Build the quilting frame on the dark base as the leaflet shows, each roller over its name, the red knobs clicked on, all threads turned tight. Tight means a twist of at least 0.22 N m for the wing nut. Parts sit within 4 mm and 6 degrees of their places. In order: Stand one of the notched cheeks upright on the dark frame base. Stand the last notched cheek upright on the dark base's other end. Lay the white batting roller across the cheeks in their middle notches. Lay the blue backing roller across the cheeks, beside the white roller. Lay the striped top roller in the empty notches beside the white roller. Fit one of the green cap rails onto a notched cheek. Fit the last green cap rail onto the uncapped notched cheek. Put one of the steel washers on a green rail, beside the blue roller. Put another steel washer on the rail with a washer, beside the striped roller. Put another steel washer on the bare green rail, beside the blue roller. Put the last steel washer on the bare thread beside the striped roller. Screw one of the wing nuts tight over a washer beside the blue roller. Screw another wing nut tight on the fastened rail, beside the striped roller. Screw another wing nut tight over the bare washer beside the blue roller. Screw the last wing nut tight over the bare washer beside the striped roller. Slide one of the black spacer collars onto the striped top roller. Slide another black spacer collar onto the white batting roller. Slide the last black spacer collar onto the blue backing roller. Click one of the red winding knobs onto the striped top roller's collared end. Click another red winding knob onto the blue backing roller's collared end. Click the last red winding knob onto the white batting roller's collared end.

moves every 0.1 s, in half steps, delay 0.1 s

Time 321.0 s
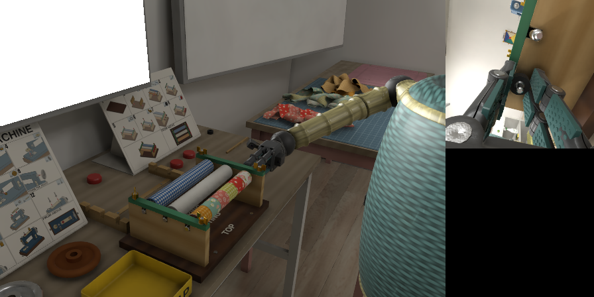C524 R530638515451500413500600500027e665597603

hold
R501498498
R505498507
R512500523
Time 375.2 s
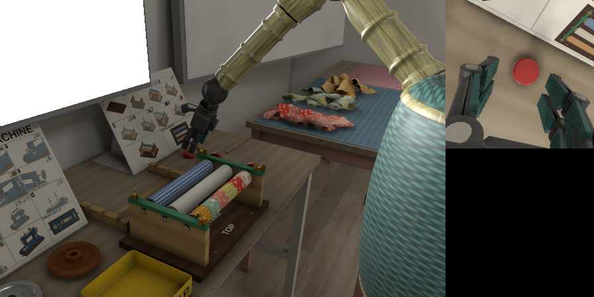C524 R482647586476594524545489588064e582512558

R486498520466536478500
R486498520471534478500
R488504516476528481500
R494518510484518488500
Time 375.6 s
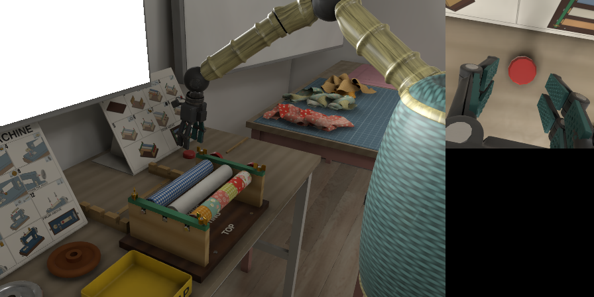C524 R479647590496600505566499575064e580526567

R497522505493508496500
R497514501498502499500
hold
hold
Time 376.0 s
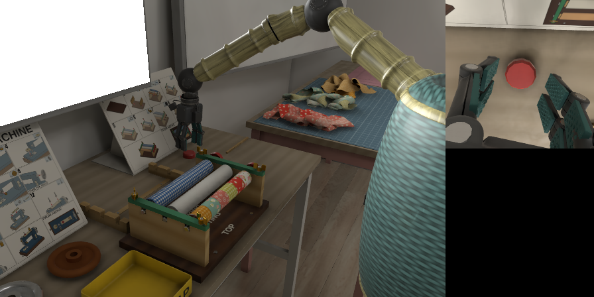C524 R478651591500600499571500571064e578530568

hold
R500508500502506501500e501504503
R500518500502510501500
R501526503500508500500
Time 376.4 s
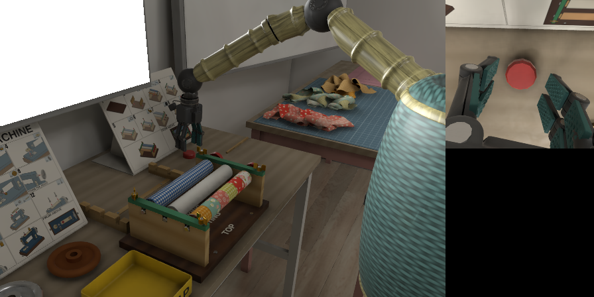C524 R478652591500600500573500569064e578531568

R501528503500506500500
R500528500
R501524498
R500514500
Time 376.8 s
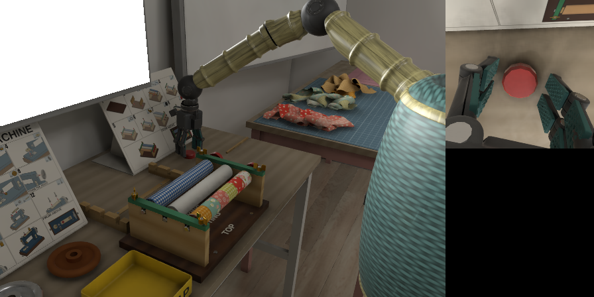C524 R478658592500600500575500566064e576534569

hold
hold
R501498498500500500472
hold
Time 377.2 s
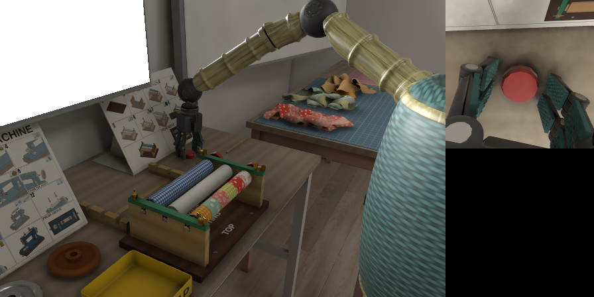C524 R479659592500600500575500566064e575534569

hold
hold
hold
hold
hold
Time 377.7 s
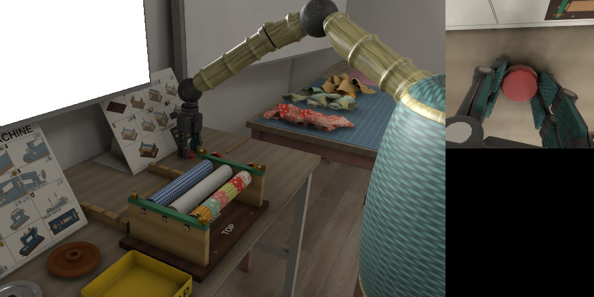C524 R479659592500600500575500566045e576534569

hold
R500482500
R503466495496500502500
R515464479487496511500
R525474461475494520500e587500558
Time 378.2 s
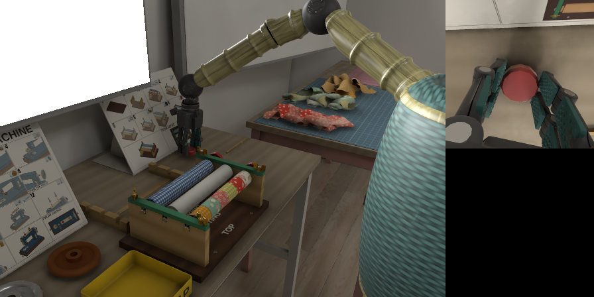C524 R480654590497600496574505567045e581531571

R532478449464492530500
R538480443458492533500
R541478438454492536500
R542478436454490536500
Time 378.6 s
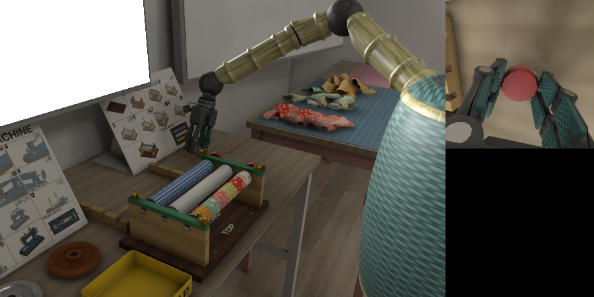C524 R488650578475591467565541564045e606538588

R541480438456490537500
R542480439456490537500e621614562
R544478440453490537500
R544478440453490537500
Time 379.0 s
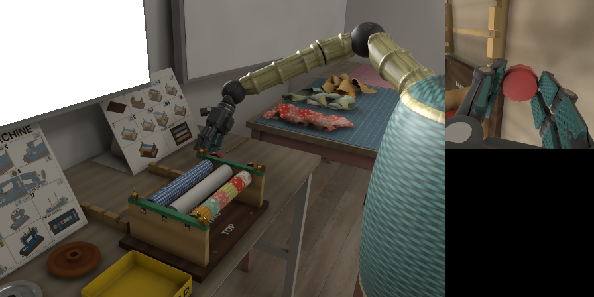C524 R497646564457566438545575549045e632560601

R543478442456492537500
R542478439456492537500
R542478439456490537500
R541480441457490535500
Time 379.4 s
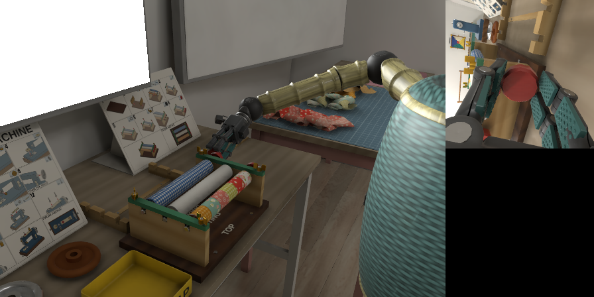C524 R506641551449530420520595523045e648583605

R537482448460492532500
R532484454466494526500
R522490458479496516500
R514498464492498507500
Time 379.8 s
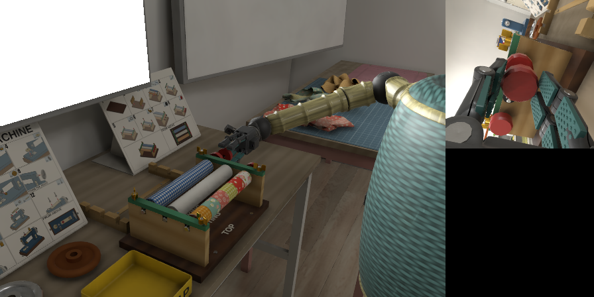C524 R513638541449501414501600501045e654596604

R506500478
R502500492
hold
hold
hold
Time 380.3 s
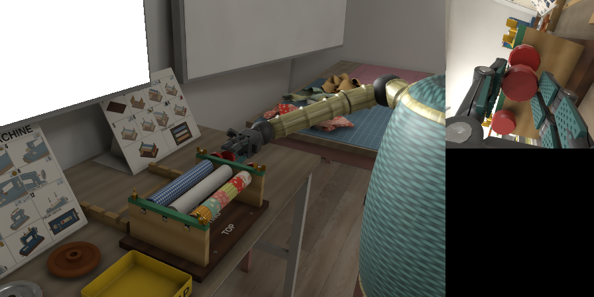C524 R514638538450500414500600500045e655597604

hold
hold
R497500498
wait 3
R513498489
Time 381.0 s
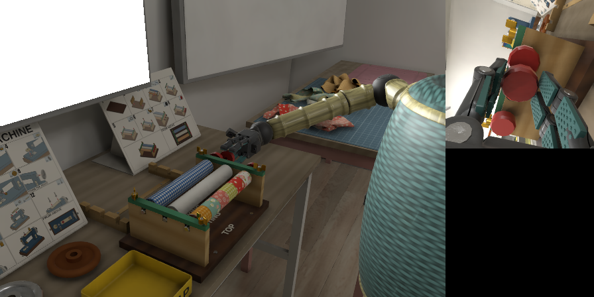C524 R513638538450500414500600500045e654597604

R526498476
R533498468
R532498465500498500500e527506497
R518500469
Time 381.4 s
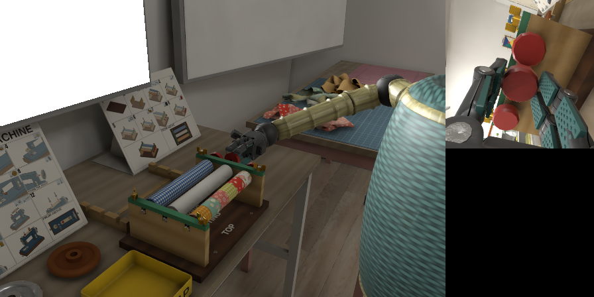C524 R519638533450500414500600500045e660597604

R503500474
R493500477
R492500482
R494500490
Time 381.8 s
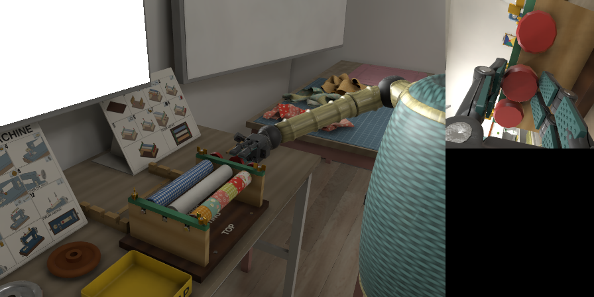C524 R520638527450500413500600500045e658598604

hold
R500498500
hold
hold
